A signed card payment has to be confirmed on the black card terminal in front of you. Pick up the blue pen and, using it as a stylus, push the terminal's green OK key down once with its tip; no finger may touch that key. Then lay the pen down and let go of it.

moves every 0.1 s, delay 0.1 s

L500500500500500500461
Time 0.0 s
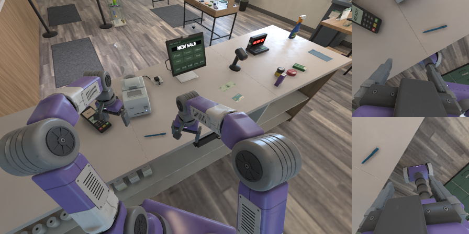C550 R516653349500600500596500472094e548570286 L437641363500600500596500472094e440564290

L507505504500503500500
L517513511500509500500
L525520516500516500500
L527524517500523500500
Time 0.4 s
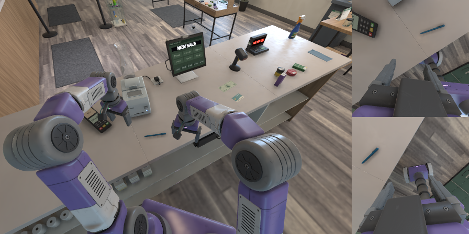C550 R516653349500600500596500472094e548570286 L442644367500600500593500463069e441565293

L525527516500526500500
L524528515500527500500
L523530515500527500500
L523531515500527500500
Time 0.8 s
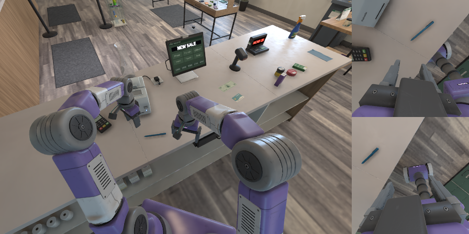C550 R516653349500600500596500472094e548570286 L453656373500600500572500431055e443569303

L521533513500527500500
L519534512500527499500
L517535510500526499500
L515537510501526500500
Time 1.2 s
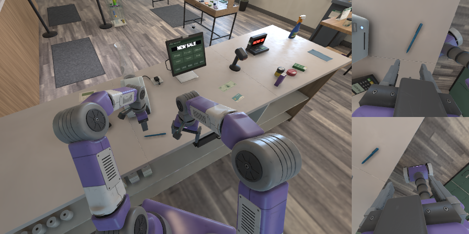C550 R516653349500600500596500472094e548570286 L462671379500600499538499408055e445577313

L511534507501519500500
L507527504500509500500
L503518502500503500500
L501510501
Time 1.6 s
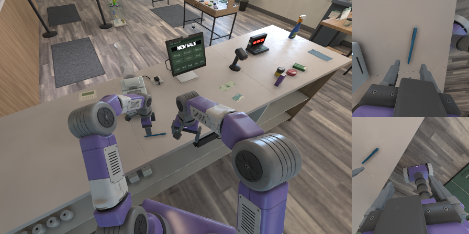C550 R516653349500600500596500472094e548570286 L466684381500600499516499401055e447584321

L500505500
hold
hold
hold
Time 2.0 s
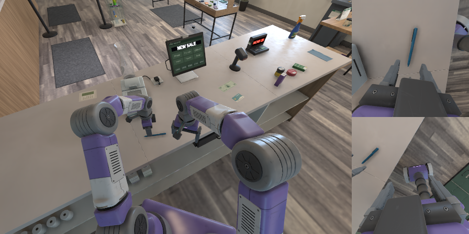C550 R516653349500600500596500472094e548570286 L467686382500600500516500401055e447586323

L502512500500500500477
L504526501500501500500
L503532501
L501530501
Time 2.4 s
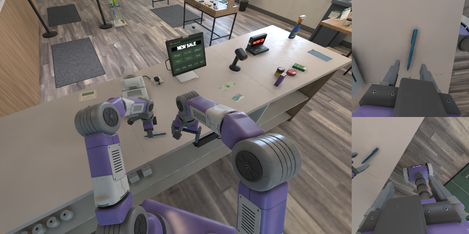C550 R516653349500600500596500472094e548570286 L468693382500600500515500401055e448588325

L500522500
L500513499
L500505500
hold
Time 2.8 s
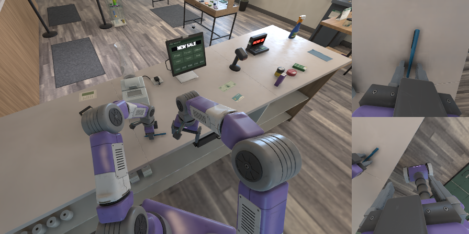C550 R516653349500600500596500472094e548570286 L468701382500600500515500401032e449593329

hold
L500501500500500500468
hold
hold
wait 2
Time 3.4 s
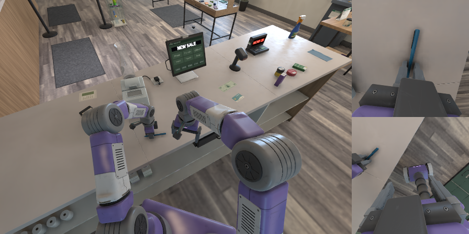C550 R516653349500600500596500472094e548570286 L468701382500600500515500401012e449593329

hold
L499498499
L498484499500499499500
L495469498501496498500
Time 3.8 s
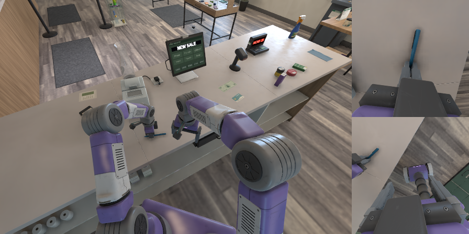C550 R516653349500600500596500472094e548570286 L468701382500600500515500401008e448593329

L490460496502488494500
L486458494503480489500
L482461495504475487500
L478466495505473487500
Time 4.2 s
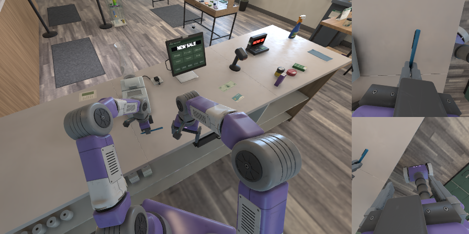C550 R516653349500600500596500472094e548570286 L464686380509600504532501405008e442583319

L475470496507473487500
L472472497509473488500
L467475498510473489500
L464478499511473490500
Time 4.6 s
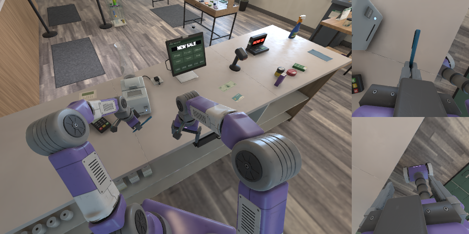C550 R516653349500600500596500472094e548570286 L453672378523595521567500426008e434574304

L461483502512473492500
L459487504512474493500
L458492507513474494500
L458497510514474496500
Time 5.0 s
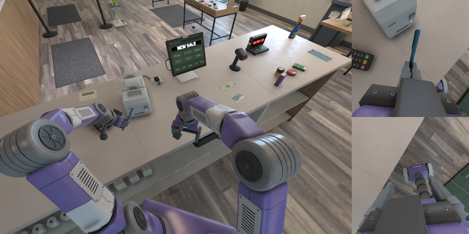C550 R516653349500600500596500472094e548570286 L436664379521586546591500458008e431569292

L462502511513476498500
L467505511511479499500
L468508512511479499500
L465512515512477500500
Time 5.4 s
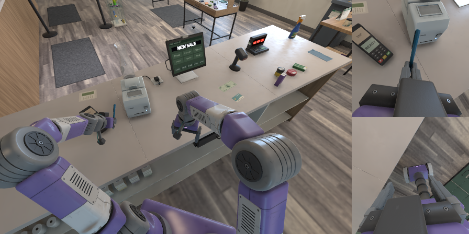C550 R516653349500600500596500472094e548570286 L420664383505575566600500493008e425571289

L462515520514475502500
L465520525513476503500
L471523526511481503500
L481521522506490502500
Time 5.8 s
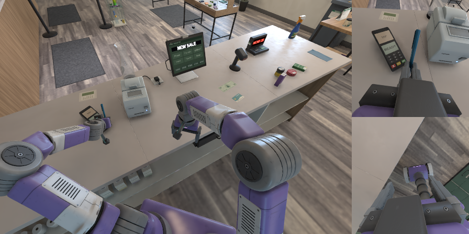C550 R516653349500600500596500472094e548570286 L405671391478562575596500528008e407588290

L490517516
L495510510
L499506506
hold
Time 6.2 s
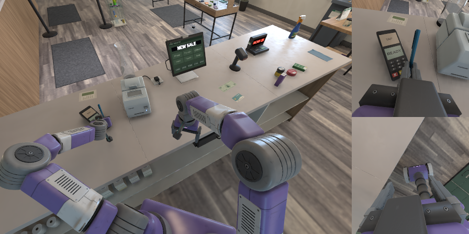C550 R516653349500600500596500472094e548570286 L399678398470557576593500536008e403599296

hold
hold
L497504510
L494508519
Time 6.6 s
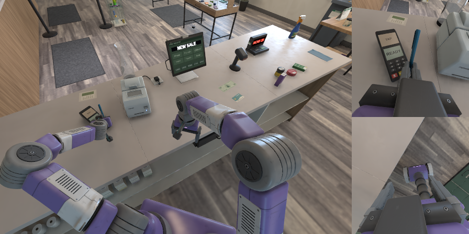C550 R516653349500600500596500472094e548570286 L398679399470557576593500536008e402600296

L495511518
L496510512
L497508505
L498506501
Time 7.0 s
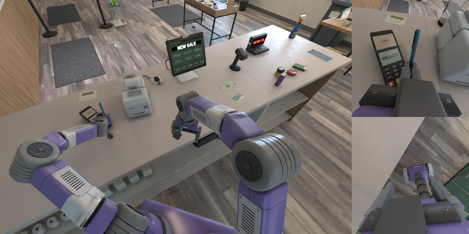C550 R516653349500600500596500472094e548570286 L396683406471558576593500536008e403605301

L499505501
L499505501
L499504501
hold
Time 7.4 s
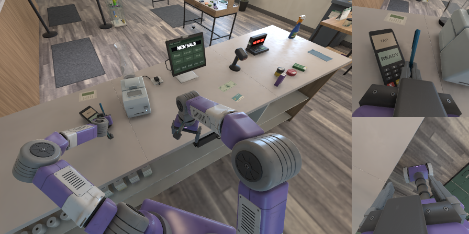C550 R516653349500600500596500472094e548570286 L396685407470557576593500536008e402607302

hold
L502493497
L505482493
L512470487497506499500
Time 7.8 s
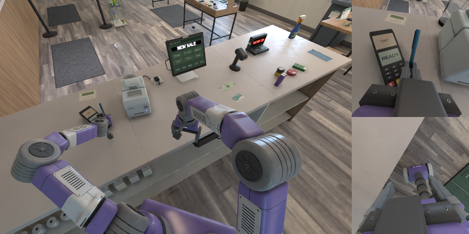C550 R516653349500600500596500472094e548570286 L397683405470557576593500536008e403606301

L519465481493513498500
L520472481492515498500
L518483485492515498500
L516490488492514498500
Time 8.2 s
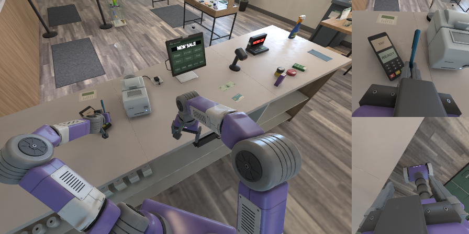C550 R516653349500600500596500472094e548570286 L404671399485565575598501519008e410588296

L517489489492514499500
L519489488493514500500
L520489488493514500500
L520493487492514500500
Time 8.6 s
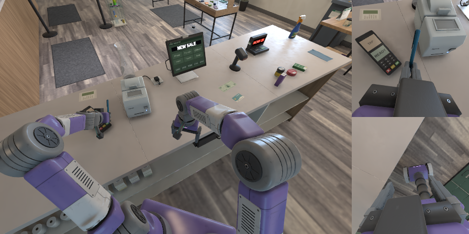C550 R516653349500600500596500472094e548570286 L411666393501573569600501498008e422577296

L524494486491516501500
L532495484488521502500
L539498483486525504500
L542501484486526505500
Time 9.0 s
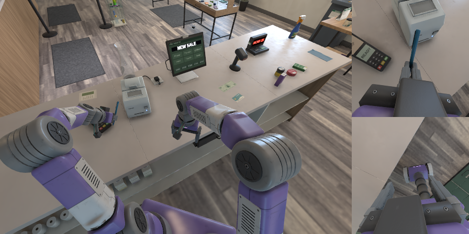C550 R516653349500600500596500472094e548570286 L424663387517582554595500470008e431571296

L542506487487525506500
L540510490488525507500
L540513492489526508500
L539517495490526509500
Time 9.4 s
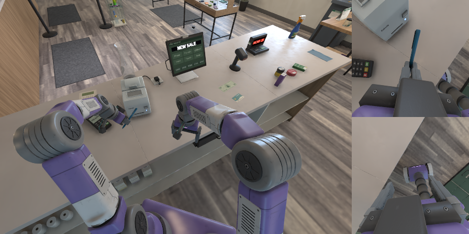C550 R516653349500600500596500472094e548570286 L442666381524593529577500436008e436571301

L536521497491526510500
L533524499492526511500
L530527501493526512500
L526529502495526513500
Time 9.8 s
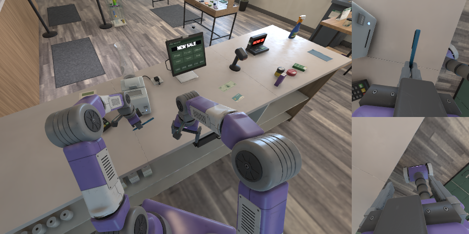C550 R516653349500600500596500472094e548570286 L457675380516598508547500411008e443576311

L522535503496523512500
L519542504498518509500
L514542504499511506500
L508534502
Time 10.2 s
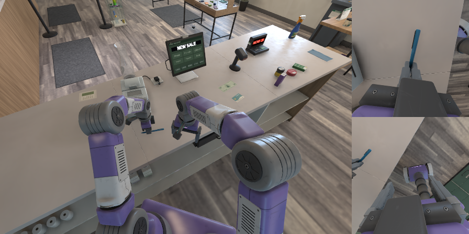C550 R516653349500600500596500472094e548570286 L466692381501600500517500401008e453584323

L503523501500501500500
L500515500
L500508500
hold
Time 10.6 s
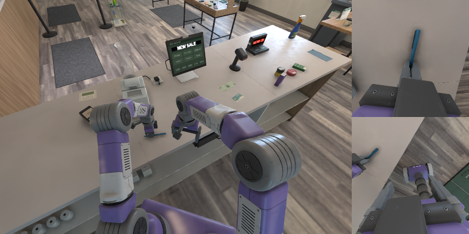C550 R516653349500600500596500472094e548570286 L468701382500600500515500401008e456591329

hold
hold
L500500500500500500532
hold
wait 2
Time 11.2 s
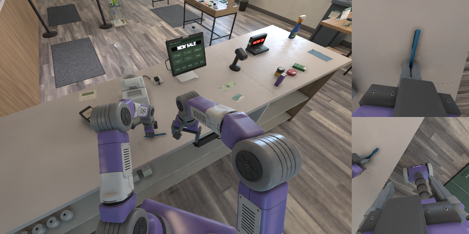C550 R516653349500600500596500472094e548570286 L468701382500600500515500401012e456591329

hold
hold
hold
hold
L500494499
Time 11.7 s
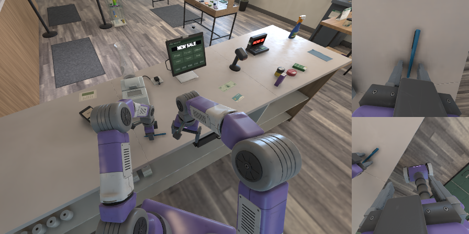C550 R516653349500600500596500472094e548570286 L468701382500600500515500401040e456591329

L500483499
L500471497500500499500
L501463494501500498500
L502460490501500496500
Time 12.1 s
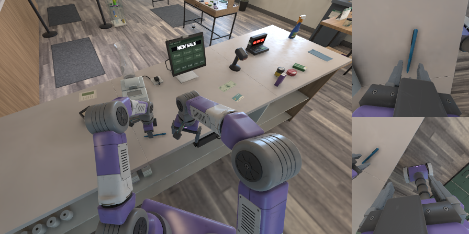C550 R516653349500600500596500472094e548570286 L468692381501600500515500401040e455587326

L502460486501500493500
L501463484501500492500
L501467482501500493500
L502477485500500495500
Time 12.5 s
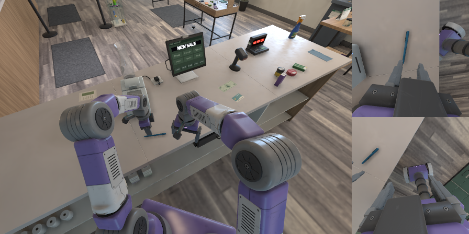C550 R516653349500600500596500472094e548570286 L468676375511599503515501401040e449576315

L501489493
hold
hold
hold
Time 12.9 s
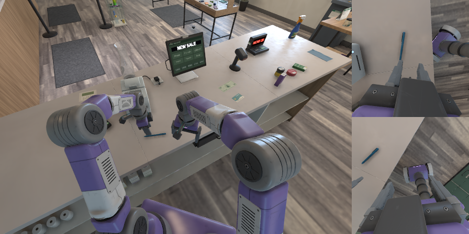C550 R516653349500600500596500472094e548570286 L469671372514599502515500401040e447573309

hold
hold
hold
hold
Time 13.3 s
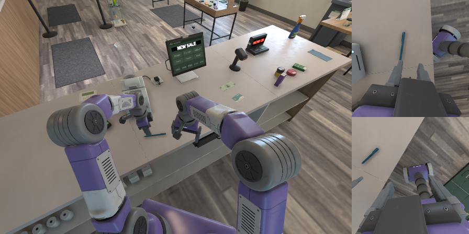C550 R516653349500600500596500472094e548570286 L469671372514599502515500401040e447573309

hold
hold
hold
hold
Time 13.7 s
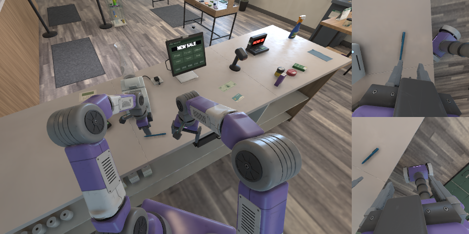C550 R516653349500600500596500472094e548570286 L469671372514599502515500401040e447573309

hold
hold
hold
hold
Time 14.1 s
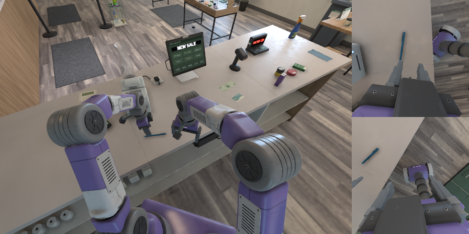C550 R516653349500600500596500472094e548570286 L469671372514599502515500401040e447573309

done
